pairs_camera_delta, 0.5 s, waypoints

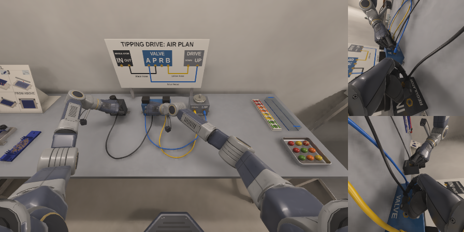R -132 -21 775, -16 6 99, -98 -12 -15, 3, tips 19 34 107, 19 59 107, 7 45 63, -10 43 56, -22 42 51. L -342 -20 774, 3 19 98, -100 -3 4, 4, tips 19 -31 108, 19 -56 109, 7 -45 63, -10 -43 56, -22 -42 51. Base. Head 0 46. Camera 588, 0 -70 -72

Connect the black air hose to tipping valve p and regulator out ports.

R: position x=-2 y=+16 z=-9 rotation rx=-2.2 ry=-0.1 rz=+0.2 grip=+7 thumb thumb_x=+0 thumb_y=-5 thumb_z=+0 index index_x=+0 index_y=+4 index_z=+0 middle middle_x=+0 middle_y=-1 middle_z=+2 ring ring_x=+0 ring_y=-1 ring_z=+1 little little_x=+0 little_y=-1 little_z=+0 | L: position x=-2 y=+16 z=-8 rotation rx=+3.8 ry=-1.7 rz=-1.9 grip=+7 thumb thumb_x=-1 thumb_y=+2 thumb_z=-1 index index_x=-1 index_y=-9 index_z=-1 middle middle_x=-1 middle_y=+1 middle_z=+6 ring ring_x=+0 ring_y=+2 ring_z=+5 little little_x=+0 little_y=+2 little_z=+5 | base forward=+0 left=+0 turn_left=+0.0 | head pan=-0.1 tilt=-0.1
